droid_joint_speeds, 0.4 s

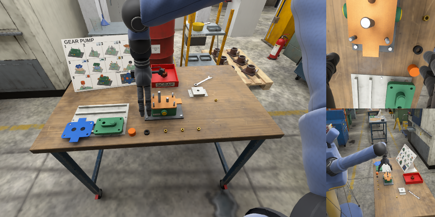R joints 120 25 -116 115 -67 18 6, 678 -54 117, 1 0 -100, -99 14 -1, 152, tips 0 -87 177, 15 87 178, -15 87 178. Torso joints 648. Base. Head -12 45. Camera 136 -21 587, 69 -15 -71, -21 -98 0

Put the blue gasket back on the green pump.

[-0.08, -0.42, 0.16, -0.17, 0.02, 0.03, 0.30, 0.00, 0.000, 0.000, 0.000, 0.000, 0.000, 0.000, 0.000, 0.000, 0.000, 0.002, 0.000, 0.000, 0.000, 0.00, 0.00]
